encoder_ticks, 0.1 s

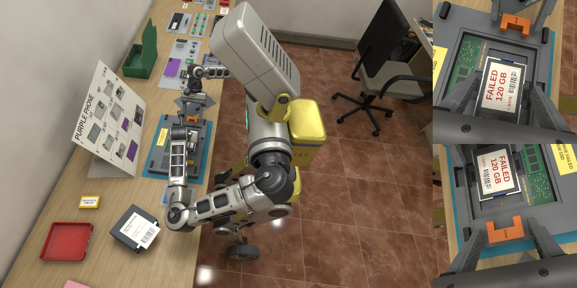R joints -9 53 6 124 -97 89 -57, 312 -253 53, 5 52 -86, 100 -9 0, 64. L joints 57 14 -79 106 -114 65 -10, 324 -131 61, -6 -58 -81, -100 10 0, 77. Torso joints 392. Base. Camera 236 531 951, -4 -58 -82, -100 -2 6
1940,2649,2116,3463,941,3062,1403,64,2700,2202,1151,3251,749,2788,1933,77,392,0,0,2048

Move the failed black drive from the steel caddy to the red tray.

1940,2648,2117,3463,941,3061,1403,64,2696,2203,1149,3248,746,2784,1930,77,392,0,0,2048
